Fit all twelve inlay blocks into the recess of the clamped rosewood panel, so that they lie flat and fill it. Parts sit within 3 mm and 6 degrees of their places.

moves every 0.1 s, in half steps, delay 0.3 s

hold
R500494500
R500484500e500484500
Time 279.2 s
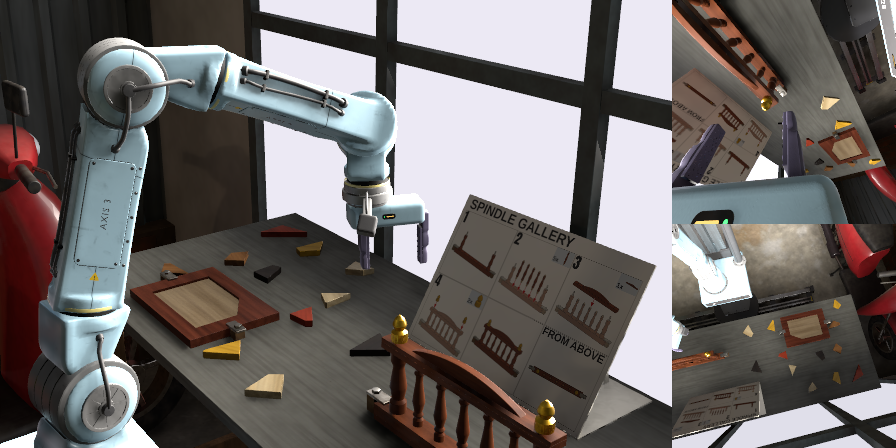C521 R509630544503600497402502482072e433557520

R500474500e500470500
R500476500e502470501
R500488500
hold
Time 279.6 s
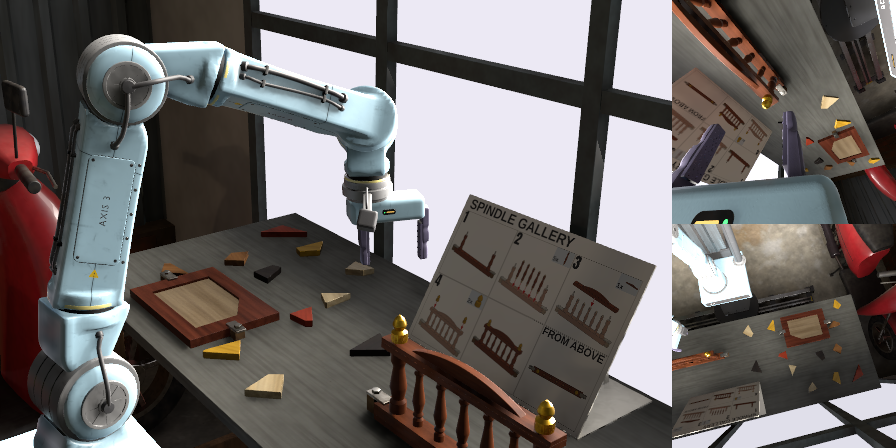C521 R509627544503600498402502482072e433554520

hold
hold
hold
R492512514496490498495
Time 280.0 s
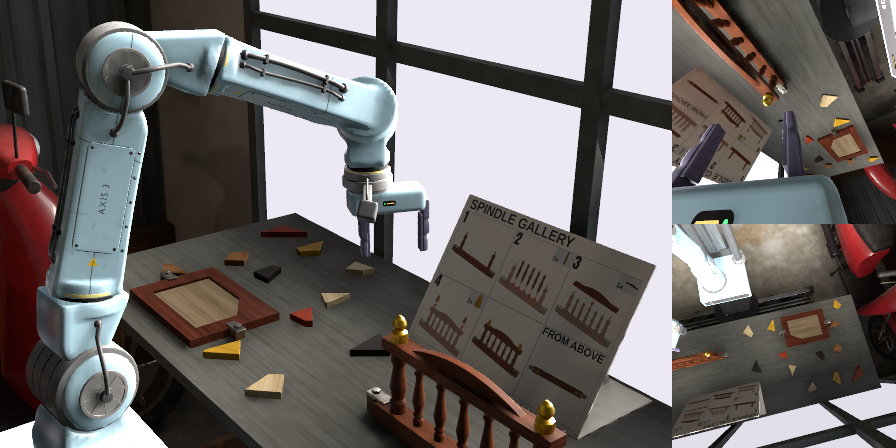C521 R509625544503600497402502482072e433552520

R484524528492482499500
R480532539490474498500
R477538545489468495500
R473540550487464495500
R473540550487464495500
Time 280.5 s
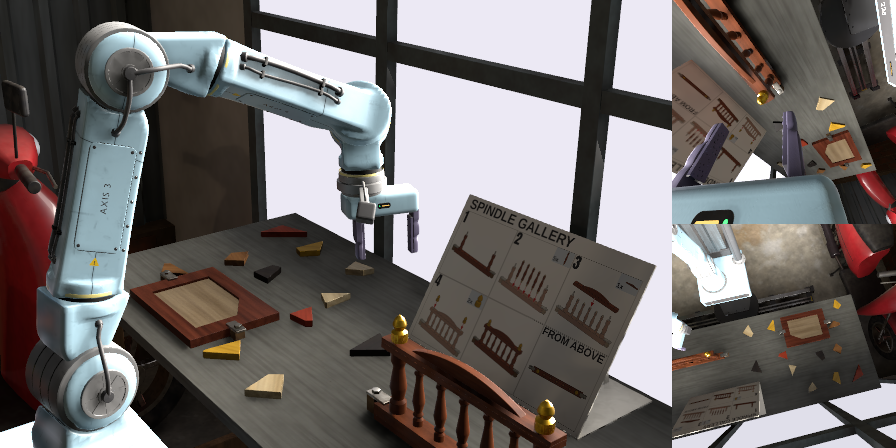C521 R506630549504600493404502471067e433553522

R474540548490464494500
R474540548490462492500
R473538550490458492500
R473540551490456492500
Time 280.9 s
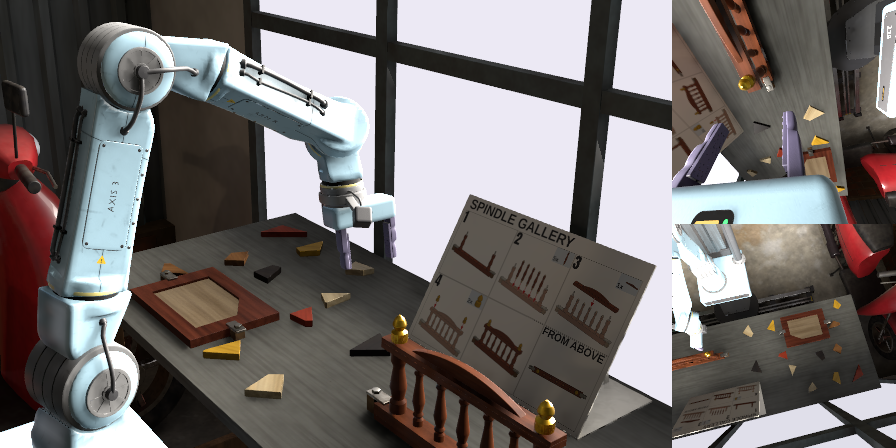C521 R501639560511598486416502446067e434553526

R473540551491454490500
R473540551491452490500
R473540550494448489500
R473540550494444489500
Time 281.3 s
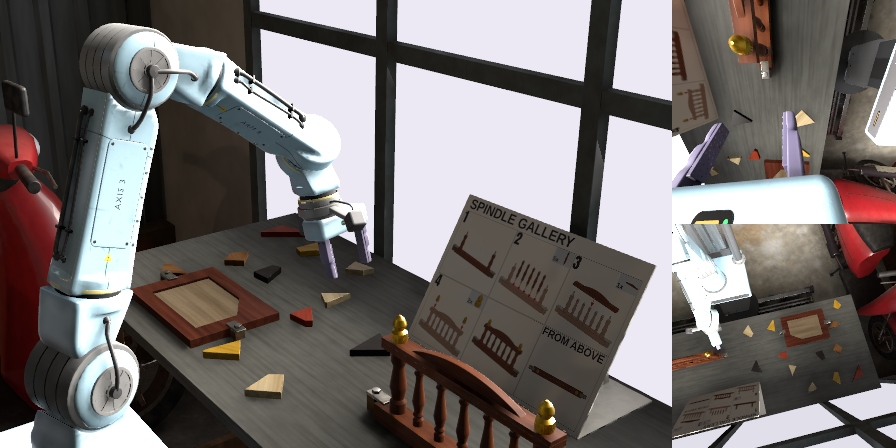C521 R495647571522596484438501421067e433554532

R473540551494440487500
R472540553496438488500
R470540553499434487500
R473540551501432487500
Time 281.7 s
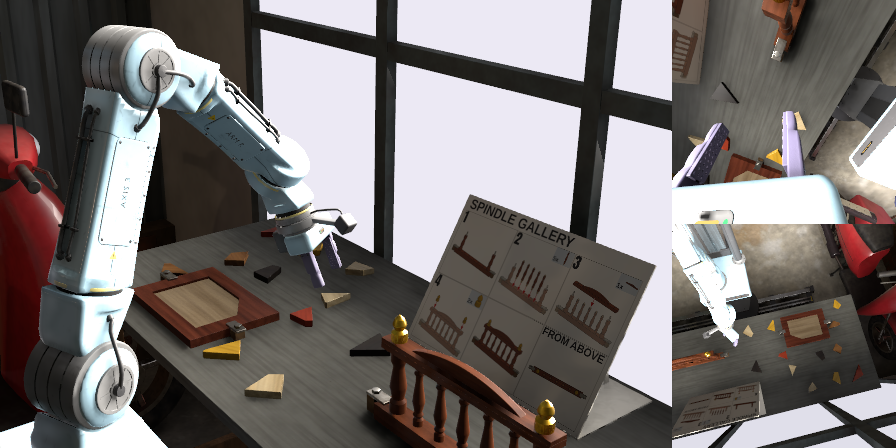C521 R490656582535593491475500403067e433556537

R472540553503428488500
R472538549503428488500e485510533
R480526533503448493500
R487514521502470496500
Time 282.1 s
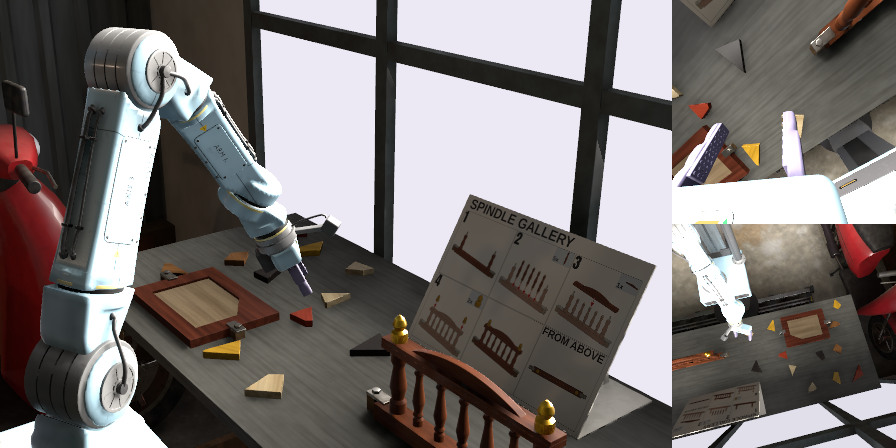C521 R483665593543589512527500404067e432557542

R495510511503480497500
R495510513503482497500
R493510512501482498500
R490512509500480500500e466510531
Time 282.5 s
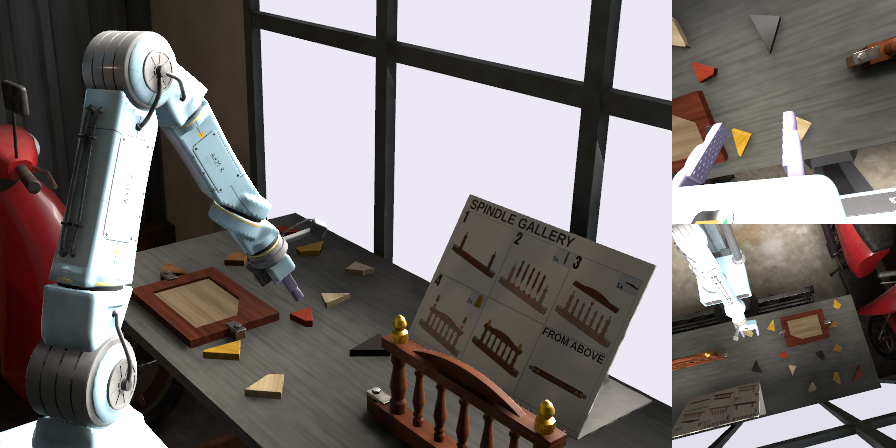C521 R480669599541587526553500415067e429559547

R490510509501480498500e449516542
R492508514502482496500e455516538
R492512519503472497500e470518537
R484522528506448496500e491522539
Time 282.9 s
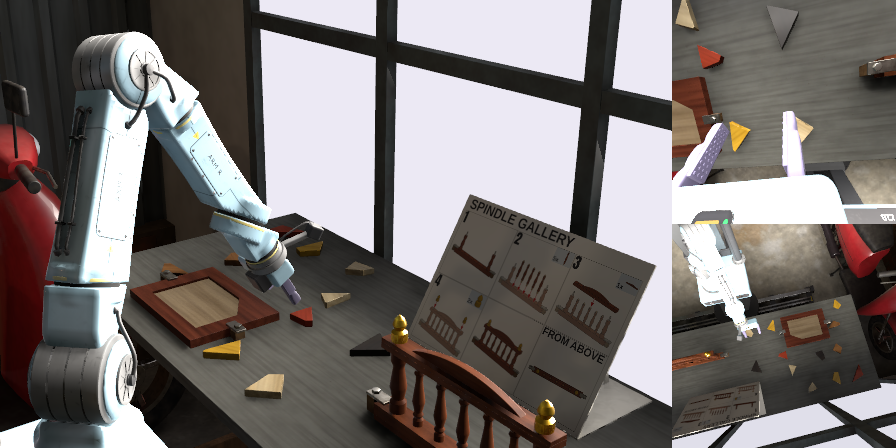C521 R478671601538587532565500424067e422561554

R475532541507428492500e512526544
R470538546509416493500
R468542547512406496500
R466542547513402501500
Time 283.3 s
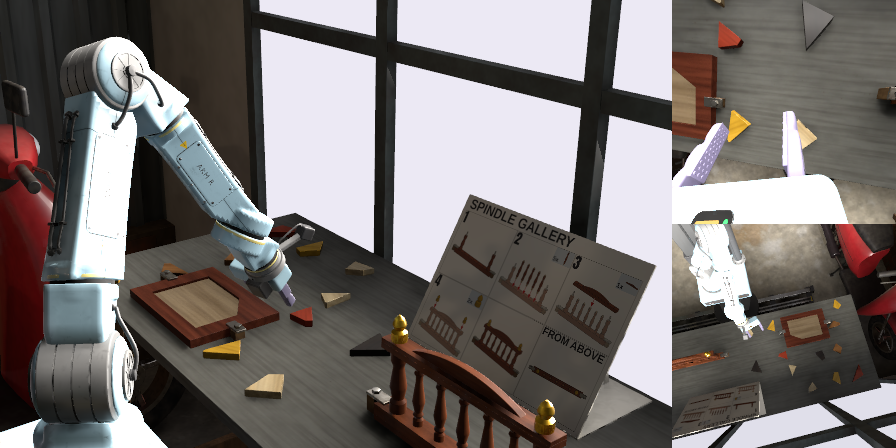C521 R475676607527584547587499451067e419566562

R466542547512400503500
R467540545511398505500
R467542545510394506500e565574557
R467542543510392508500e558582558
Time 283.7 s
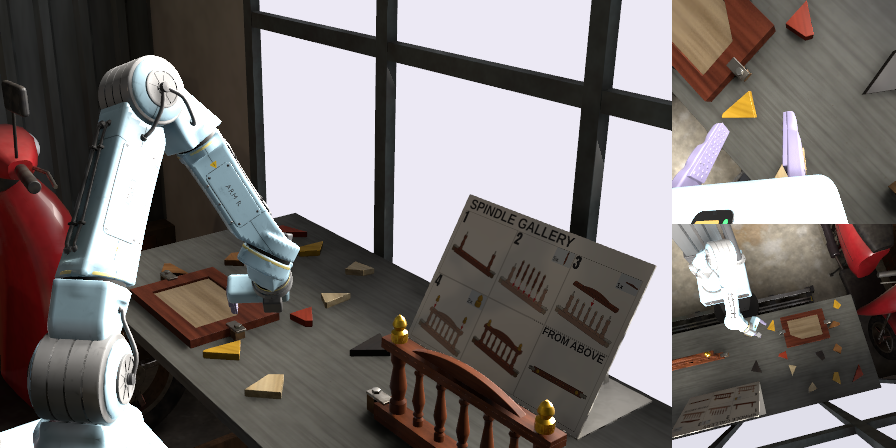C521 R468684618488579560598499520067e431576573

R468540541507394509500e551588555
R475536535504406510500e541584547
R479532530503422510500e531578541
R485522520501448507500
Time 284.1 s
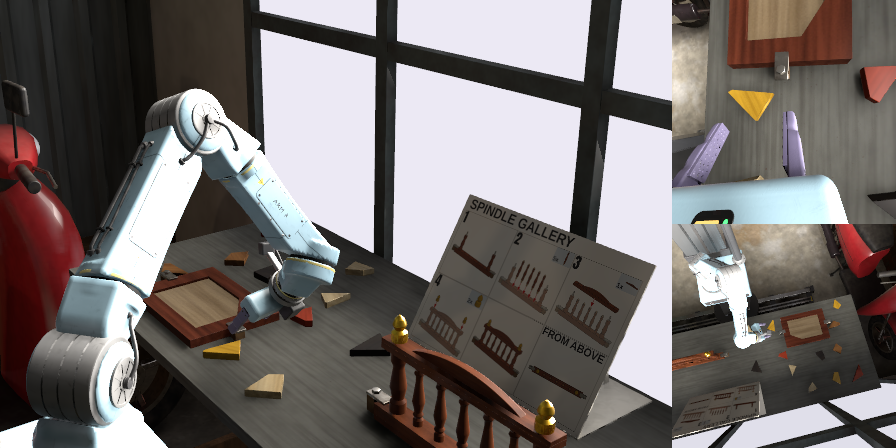C521 R461693627443573538555500584067e444592585

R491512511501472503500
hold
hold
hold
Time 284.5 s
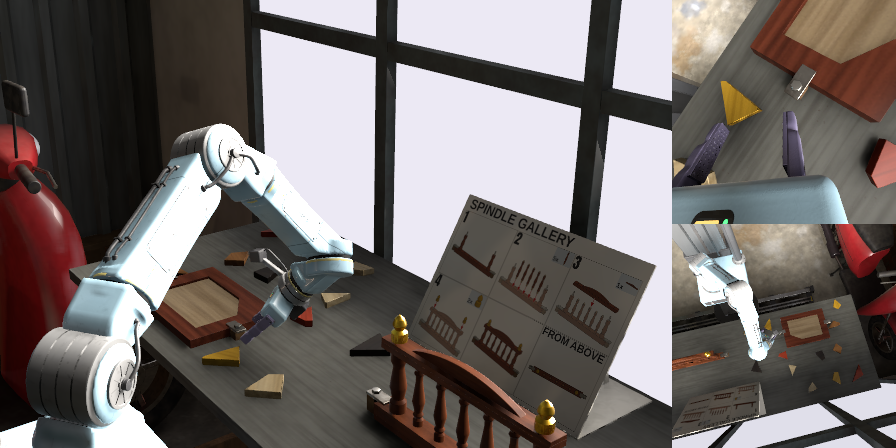C521 R458698632429569511516500599067e448605591

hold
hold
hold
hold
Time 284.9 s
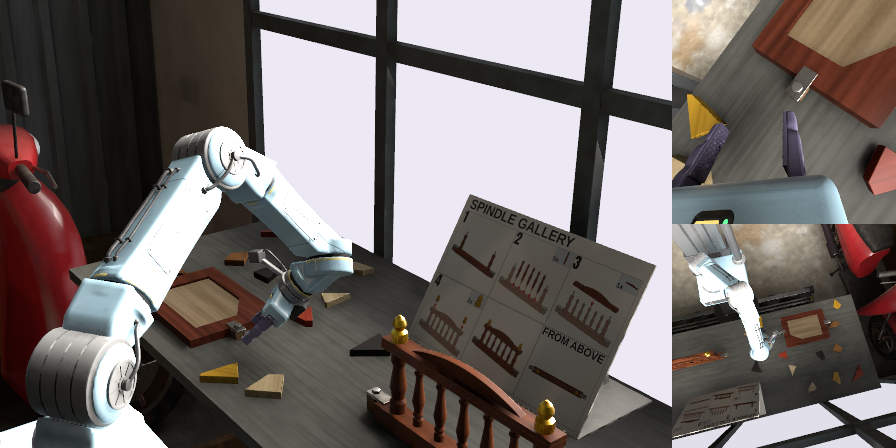C521 R458698632429569511515500599067e448605592

R500486500
R500474496
R501470470499496502500
R502476442499494502500
R502494421500494500500
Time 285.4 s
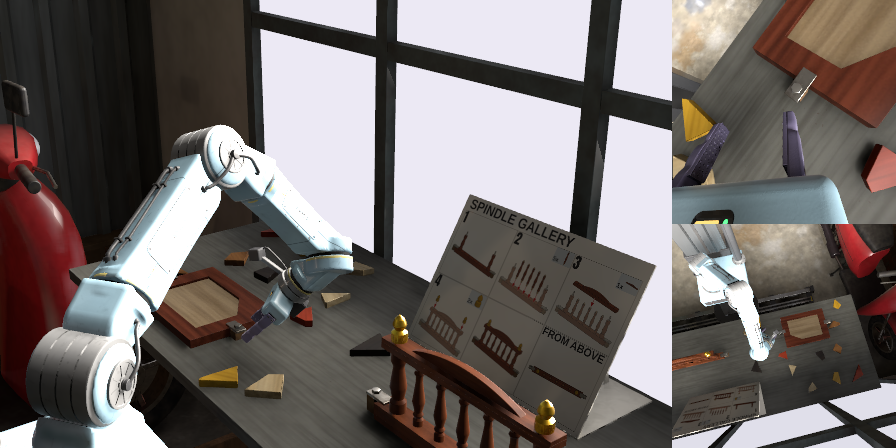C521 R458695631429570511515500599067e448603591

R501516418500494500500
R500528442
R501526466497496501500
R499516487
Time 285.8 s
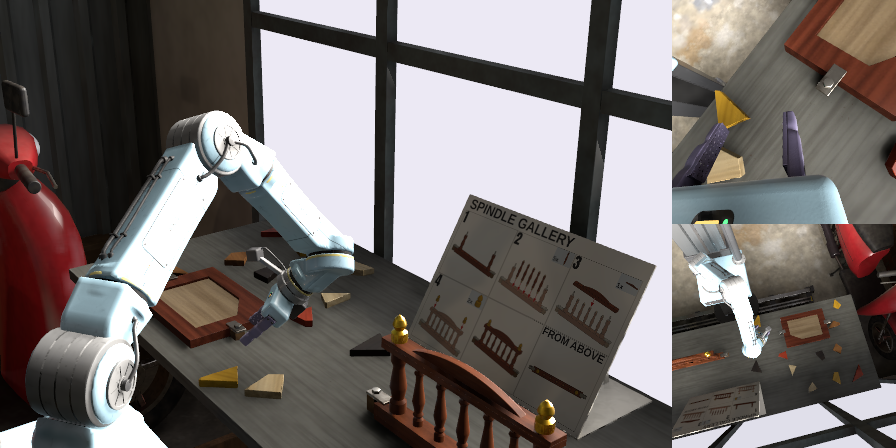C521 R458694617428569508511500599067e448597587

R500506496
hold
hold
hold
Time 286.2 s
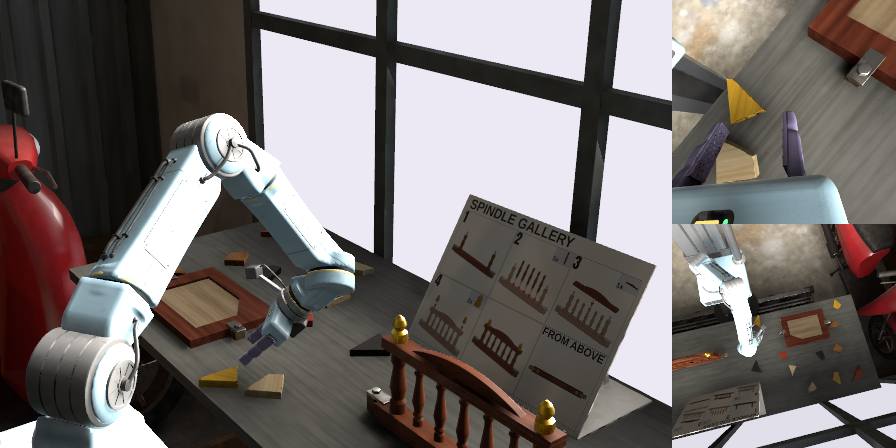C521 R458697612428569506510501600067e449598587

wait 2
R478520474501500498494e484502508
R459538451501498498500e475506514
R463538463
R483528489
R493518497
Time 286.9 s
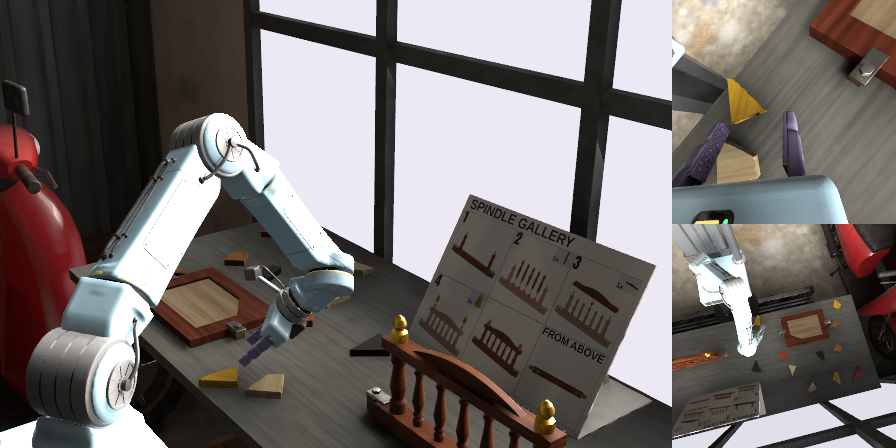C521 R456699610428569506509501600063e447598588

R497510497
hold
R500500500500500500487
hold
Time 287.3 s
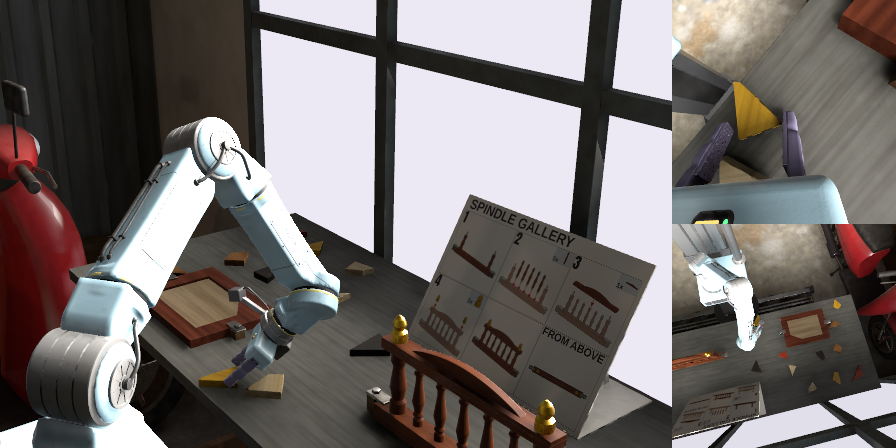C521 R451705605428569506509501600061e445601591

R500500500
R502500501500500500492
hold
R500500500
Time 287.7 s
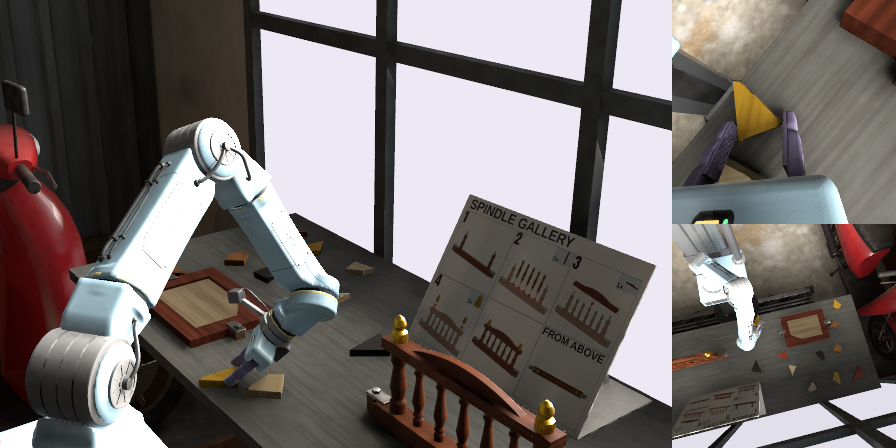C521 R451706605428569506509501600052e445601591

R500494500500500500504
R500466500
R499438502500504500500
R498446516500520500500
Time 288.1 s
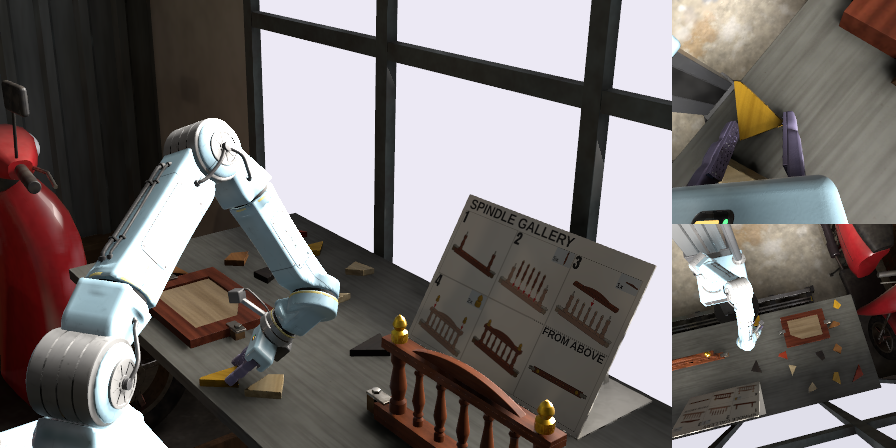C521 R451705605428569506509501600051e445601590

R497468533500540500500
R495480550500558500500e488472482
R494480558500568500500
R494484562503574499500
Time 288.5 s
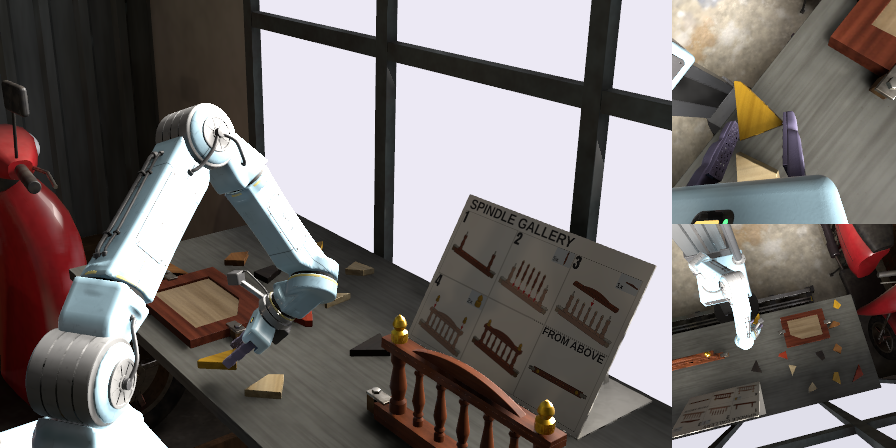C521 R450696608429569513519501598051e444592585

R497488561503574499500
R497492561500574500500
R496496563500576500500e449482499
R494500562500576500500e438490505
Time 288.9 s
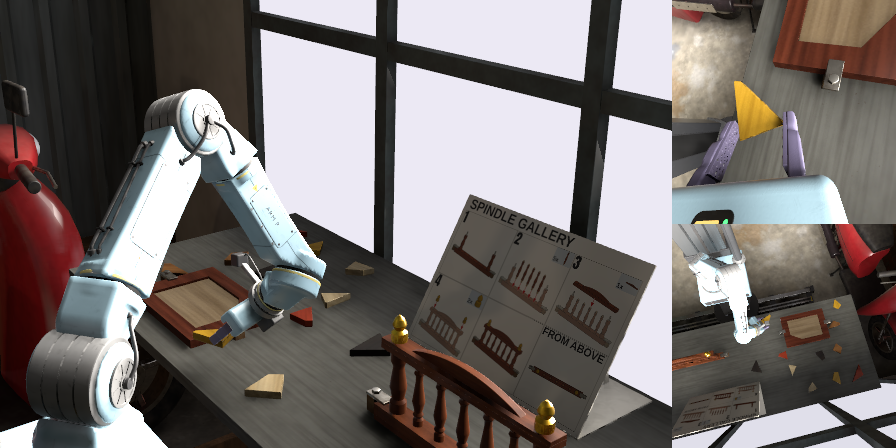C521 R450692620445570546565500576051e439585581

R494500562501576498500e428494507
R497502561501576498500e419502513
R496506559500576500500e408512519
R496514559500574500500
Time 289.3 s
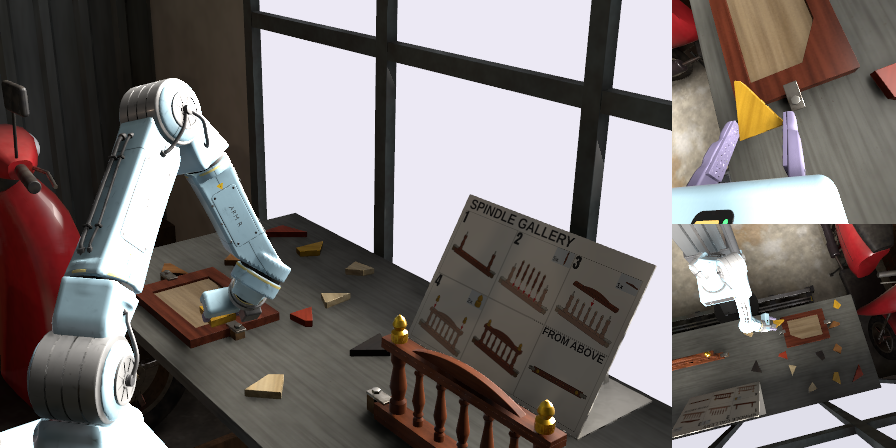C521 R449692634478570568595501530051e426583582

R494520558500574500500
R494522552501566498500
R493518543501554498500
R493512527500536500500
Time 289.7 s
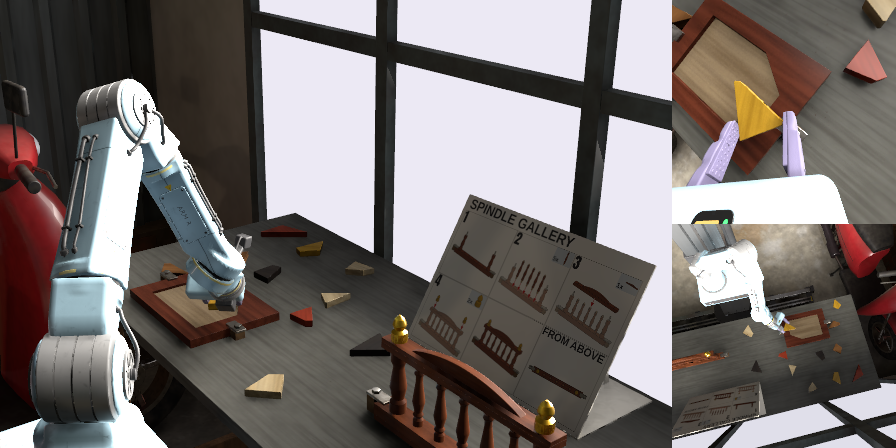C521 R449694646518570569597500475051e406588587

R494508515500520500500
R500504506
hold
hold
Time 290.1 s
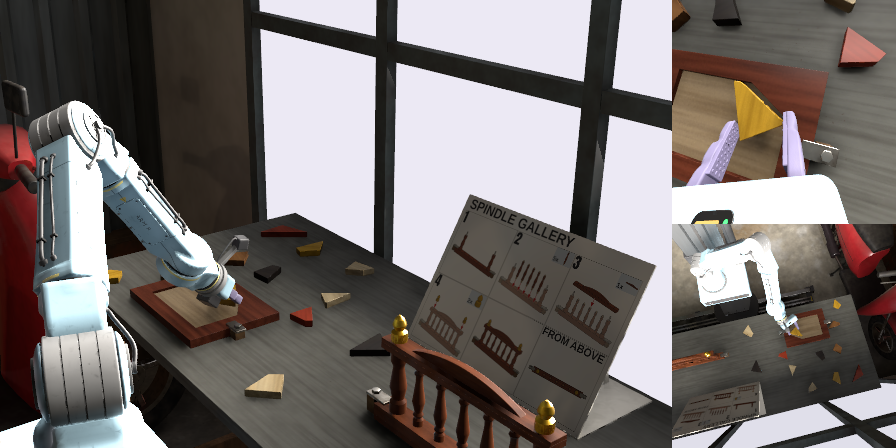C521 R448697654540570559583500444051e391596590

hold
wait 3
R500500504500502500500
R501502509
R501504507
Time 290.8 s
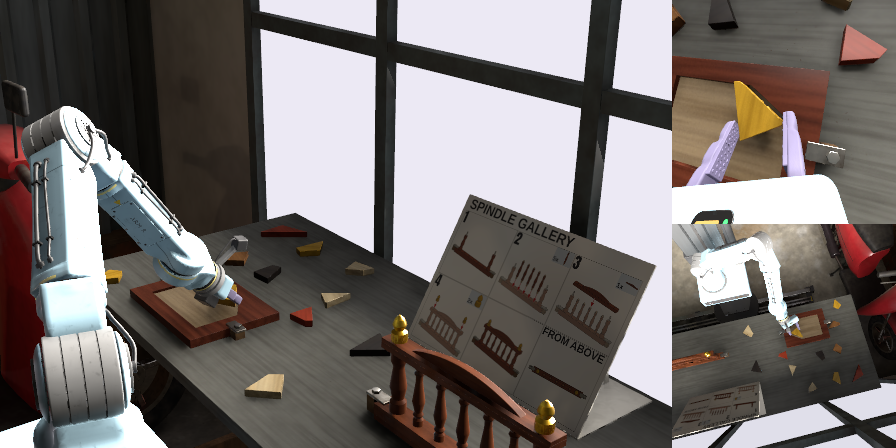C521 R448697655541570558582500442051e391597591

R501508503501500498500
R500520500
R499532502
R504524502
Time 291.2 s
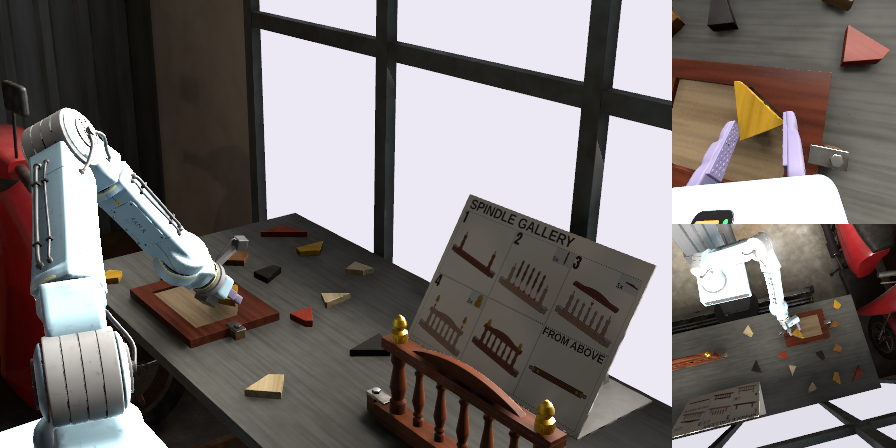C521 R449698656542570558581500441051e390599591

R504508502
hold
R502502501
hold
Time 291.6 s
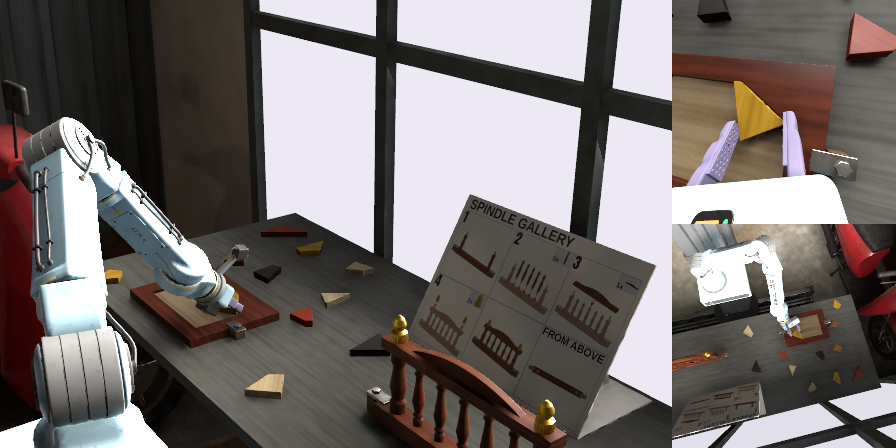C521 R449703656542570558581499441051e389603594

hold
R502500501500500500510
R502500501500500500506
R500500500
hold
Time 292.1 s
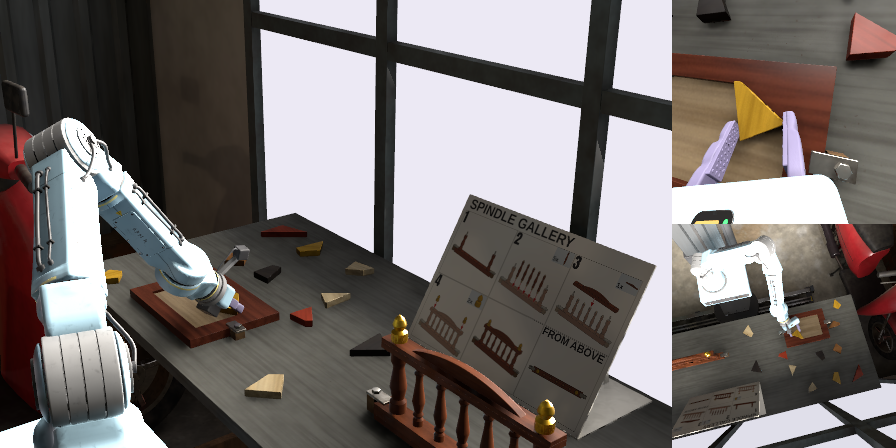C521 R449703656542570558581500442052e390603594

hold
R501500498
R501494498
R501468498
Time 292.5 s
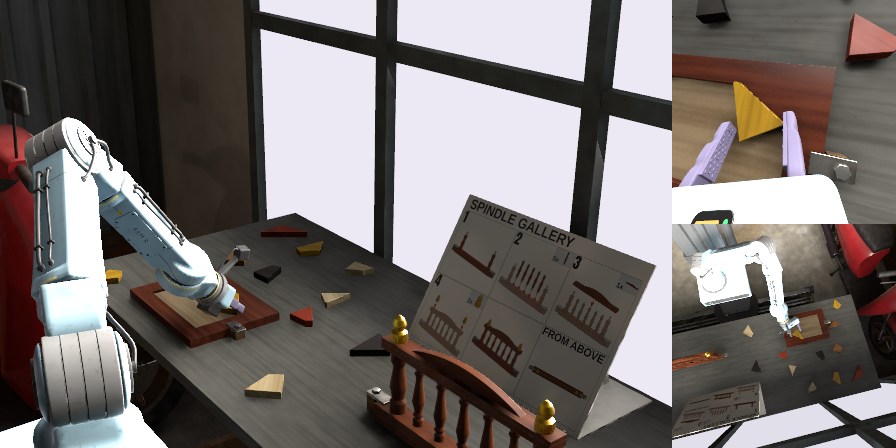C521 R449703656542570558581500442058e390603594

R503444497500498500497
R513448488501484498500
R527472476501468498500
R536486465500452500500
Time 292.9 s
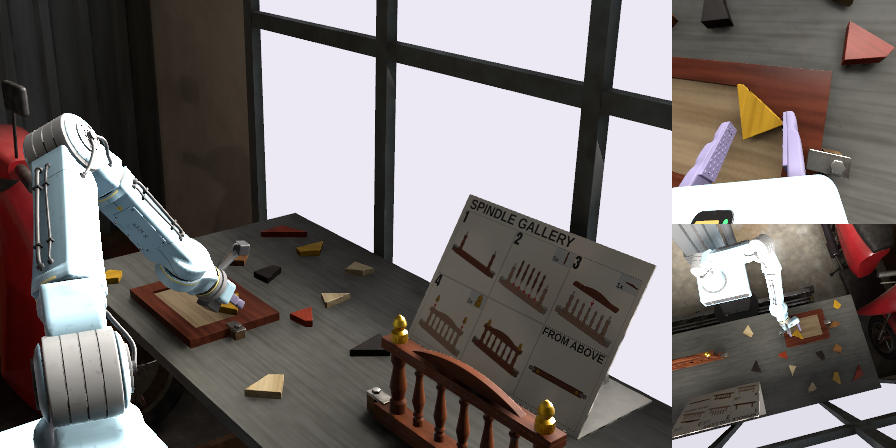C521 R449696656542570558582500442057e391597591

R541488456499442502500
R540492456497442503500
R535498462492448503500e622474470
R531502467487452501500e605484471
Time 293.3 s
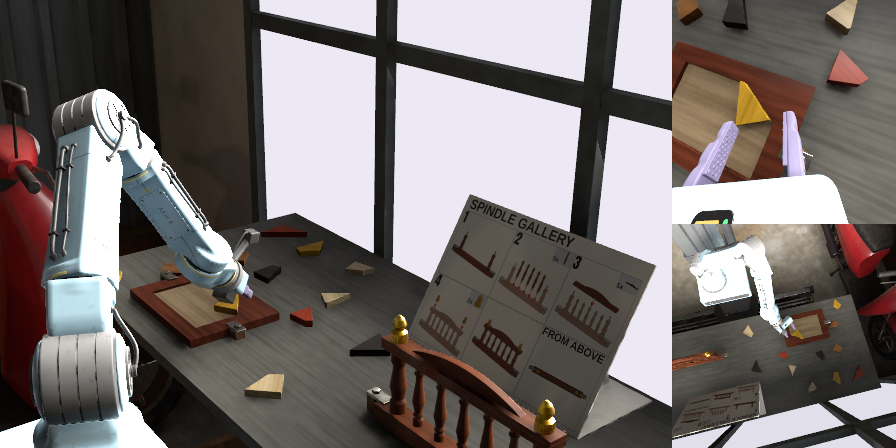C521 R456692648522570569596499471055e412587586

R532502468483454500500e581490475
R527502470481458499500e548498487
R528502468479458498500e527506498
R528504468476458497500
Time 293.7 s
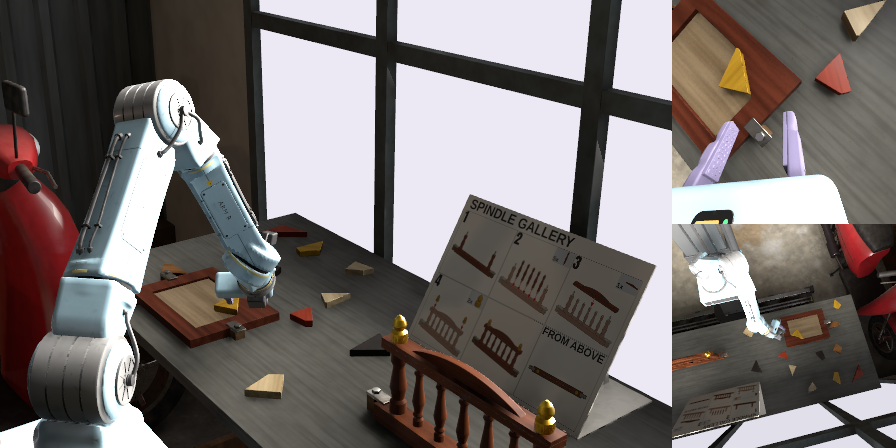C521 R463692641496575566600499507055e433583580

R527504472478464495500
R518502482485478494500
R508500490493488497500
R502500496
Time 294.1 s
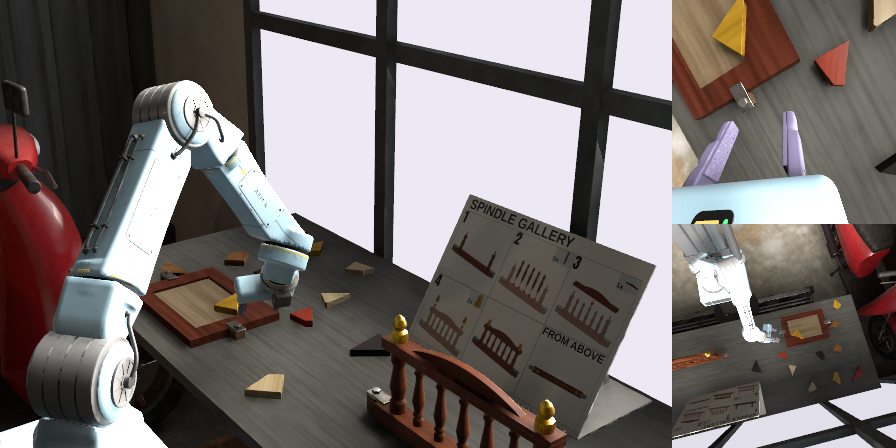C521 R468692634480585549593501536055e438584580

hold
hold
hold
hold
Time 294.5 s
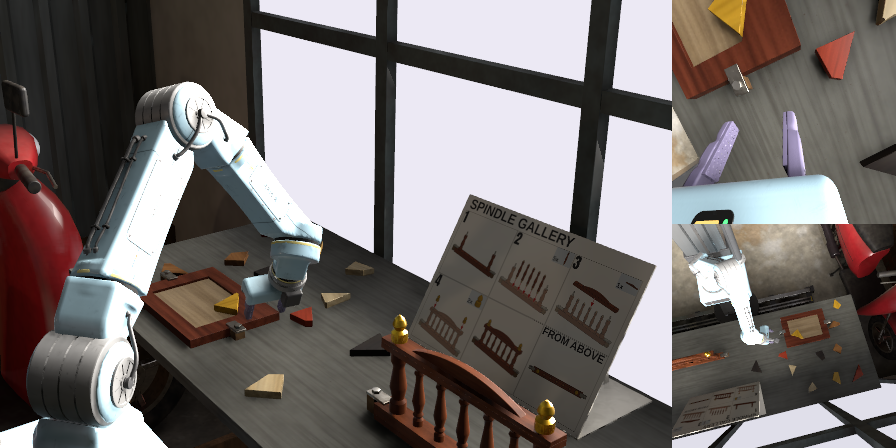C521 R469692633479587545591501541055e438584580

hold
B500504500
B500511500
B500521500
B500530500
B500538500
B500545500
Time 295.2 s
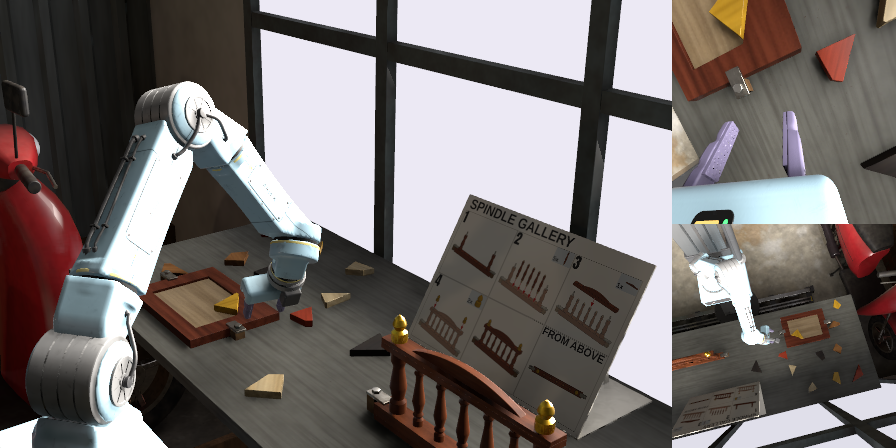C521 R468692635479587546591501541055e435584584

B500552499
B500557499
B500561500
B500565500
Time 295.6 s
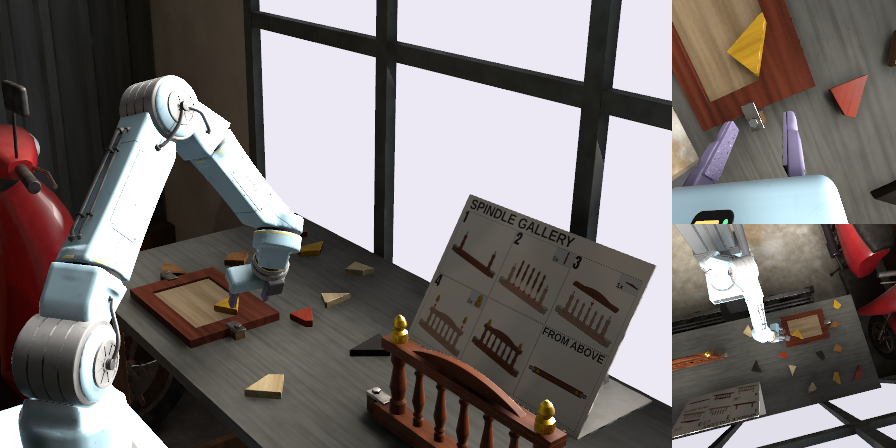C521 R458692649479586546591501541055e424584599

B500567500
B500567500
B500568499
B500566499
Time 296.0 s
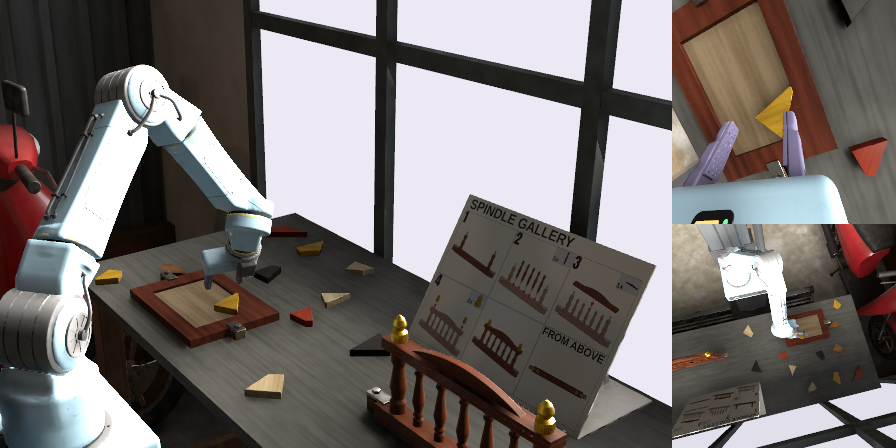C521 R442692672479587545591501541055e409584622

B500563500
B500560500
B500554500
B499549500
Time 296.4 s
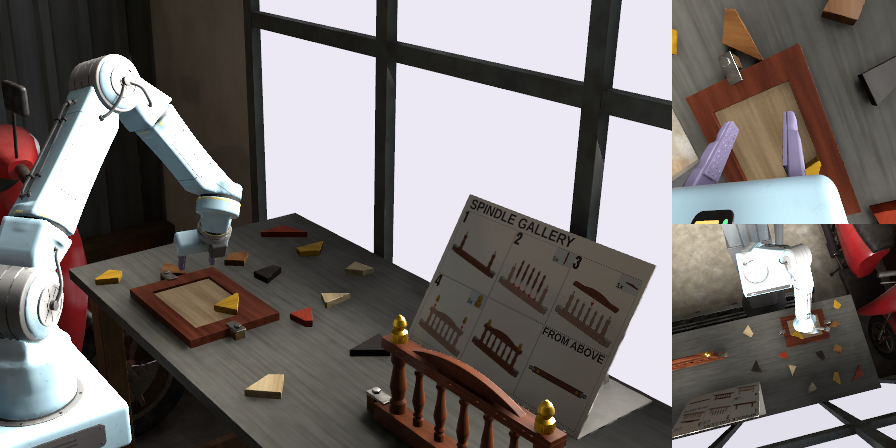C521 R426692695479587546591501540055e392584645

B499541500
B501534500
B501526499
B499517499
